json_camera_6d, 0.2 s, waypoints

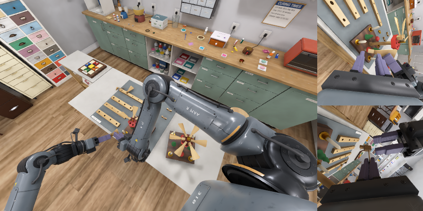R -252 173 634, -81 -32 50, -55 10 -83, 6. L -315 195 640, 55 -10 83, 76 -36 -54, 33. Base. Camera 866, 0 -51 -86
{"right": {"position": [-0.252, 0.173, 0.634], "rotation": [-0.213, 0.943, 0.255, -0.549, 0.100, -0.830], "gripper": 0.006}, "left": {"position": [-0.315, 0.195, 0.640], "rotation": [-0.353, -0.928, 0.123, 0.759, -0.361, -0.542], "gripper": 0.033}, "base": [0.000, 0.000, 0.000]}

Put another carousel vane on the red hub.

{"right": {"position": [-0.252, 0.173, 0.634], "rotation": [-0.213, 0.943, 0.254, -0.549, 0.100, -0.830], "gripper": 0.000}, "left": {"position": [-0.307, 0.194, 0.651], "rotation": [-0.354, -0.927, 0.122, 0.760, -0.361, -0.541], "gripper": 0.033}, "base": [0.000, 0.000, 0.000]}
